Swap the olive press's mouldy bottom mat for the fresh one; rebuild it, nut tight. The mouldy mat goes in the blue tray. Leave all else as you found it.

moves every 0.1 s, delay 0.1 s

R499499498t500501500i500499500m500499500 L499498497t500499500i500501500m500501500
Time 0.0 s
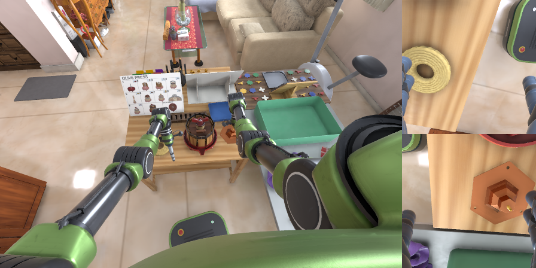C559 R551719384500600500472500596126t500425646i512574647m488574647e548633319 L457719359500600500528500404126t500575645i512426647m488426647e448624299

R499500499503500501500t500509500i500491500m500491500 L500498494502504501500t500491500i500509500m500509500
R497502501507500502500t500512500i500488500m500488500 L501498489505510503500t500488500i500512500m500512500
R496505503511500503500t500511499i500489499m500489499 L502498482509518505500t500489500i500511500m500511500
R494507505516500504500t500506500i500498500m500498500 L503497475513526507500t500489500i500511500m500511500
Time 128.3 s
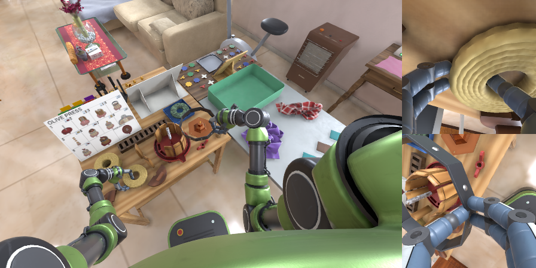C559 R518663357469592522585537462000t500493645i512507646m488507646e550655260 L395743315529595490540498592040t500529645i512473646m488471646e425651249

Lt500477491i500515496
Lt500476492i500517496m500522494
L501498499t500477492m500523494
L501495499
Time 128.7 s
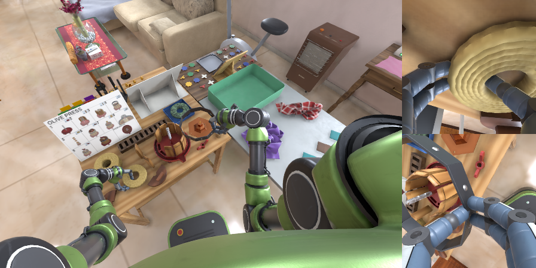C559 R518663357469592522585537462000t500493645i512507646m488507646e550655260 L396743315529595489540498592037t500527644i512474645m488471646e426651249

L501486499
L500475499
R501498498 L500462499
L500450499
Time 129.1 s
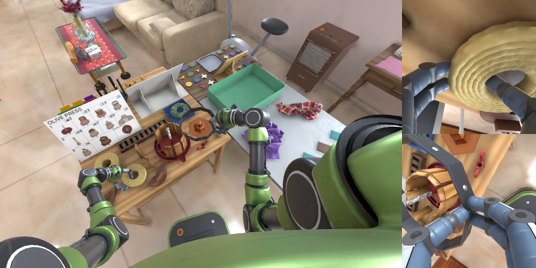C559 R518662357469593522585537462000t500493645i512507646m488507646e551655260 L396738315529595489540498592037t500527644i512474646m488471646e427652247

L501440499501501499500
L500434500
L500431500501502499500
L500430499
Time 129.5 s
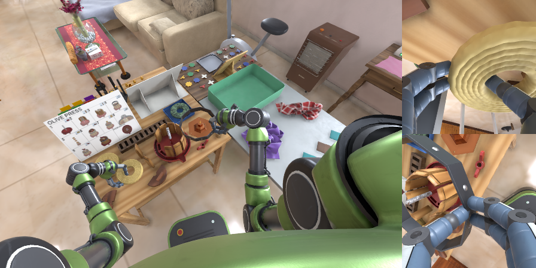C559 R518662357469593522585537462000t500493645i512507646m488507646e550655260 L396719315529595490540497591037t500527644i512474646m488471646e431653243

L501430499500502499500
L502430500500502499500
L506432505501503499500
L513436512
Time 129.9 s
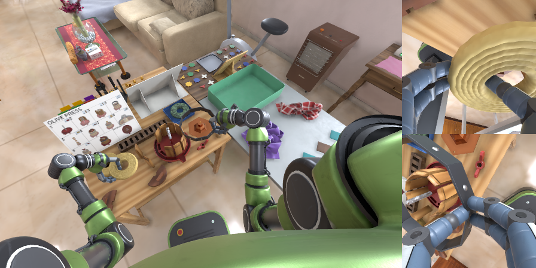C559 R518662357469593522585537462000t500493645i512507646m488507646e551655260 L396696315529595490542497590037t500527644i512474646m488471646e432653243

L524446522501503499500
L535460532
L543475540501503499500
L548487544
